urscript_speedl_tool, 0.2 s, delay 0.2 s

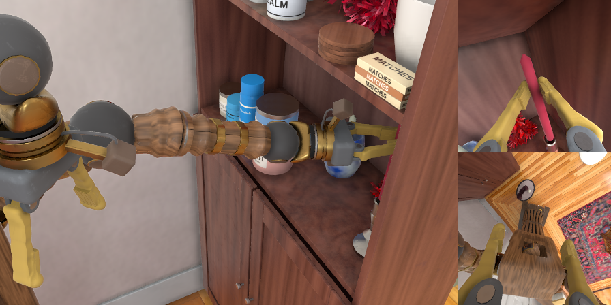R -183 383 342, 0 100 0, -35 0 -94, 100. L 292 477 641, 100 0 3, 3 0 -100, 13. Camera 1697, 0 62 79, 100 0 0

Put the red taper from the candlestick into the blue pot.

speedl(in_tool([0.000, 0.000, 0.000, 0.00, 0.00, 0.00]), a=5) # right
rq_move(0) # right
speedl(in_tool([-0.010, -0.140, -0.028, 0.23, 0.06, 0.01]), a=5) # left
rq_move(255) # left
